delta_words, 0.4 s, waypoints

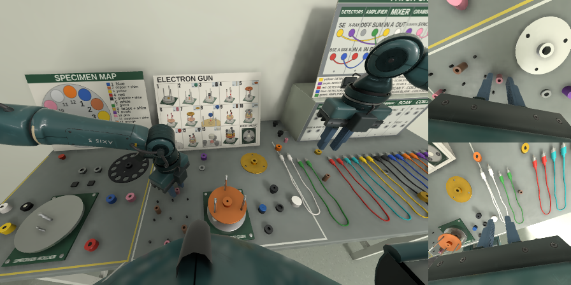R 303 274 290, 0 100 0, 100 0 -7, 23. L -121 441 259, 0 100 0, 48 0 88, 30. Base. Camera 464, 0 68 74, 100 0 0

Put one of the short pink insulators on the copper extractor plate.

R right 0 L right 0 close 30
